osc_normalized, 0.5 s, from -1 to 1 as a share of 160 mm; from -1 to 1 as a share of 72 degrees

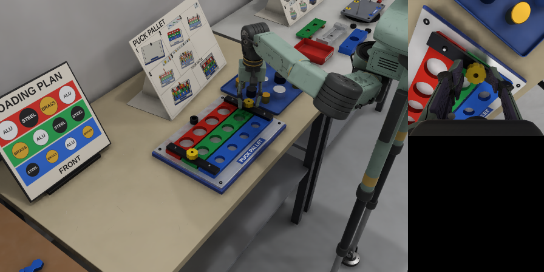R 546 188 74, 0 0 -100, -81 -58 0, 45. Base. Camera -58 1260 985, 45 -61 -66, -80 -60 1

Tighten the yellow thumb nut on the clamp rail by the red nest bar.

[0.000, 0.000, 0.000, 0.001, 0.000, 0.003, 0.66, 0.000, 0.000, 0.000]
